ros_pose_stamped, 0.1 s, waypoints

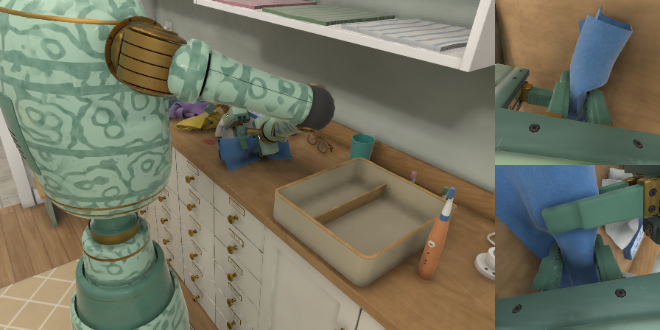R 479 29 50, 16 76 -63, 13 62 78, 36. L 434 31 51, -11 -61 -79, 14 77 -62, 17. Base. Camera -200 -851 600, 52 70 -49, 81 -58 3
right_pose: {position: {x: 0.4794, y: 0.0286, z: 0.0498}, orientation: {x: 0.096, y: 0.898, z: 0.428, w: 0.045}}
right_gripper: {position: 0.0361}
left_pose: {position: {x: 0.4341, y: 0.0310, z: 0.0506}, orientation: {x: -0.086, y: -0.941, z: 0.326, w: 0.029}}
left_gripper: {position: 0.0167}
base: {forward: 0.0000, left: 0.0000, turn_left: 0.000}

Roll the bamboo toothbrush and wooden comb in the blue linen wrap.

right_pose: {position: {x: 0.4790, y: 0.0279, z: 0.0487}, orientation: {x: 0.095, y: 0.897, z: 0.429, w: 0.048}}
right_gripper: {position: 0.0330}
left_pose: {position: {x: 0.4350, y: 0.0319, z: 0.0517}, orientation: {x: -0.087, y: -0.943, z: 0.321, w: 0.027}}
left_gripper: {position: 0.0120}
base: {forward: 0.0000, left: 0.0004, turn_left: 0.000}
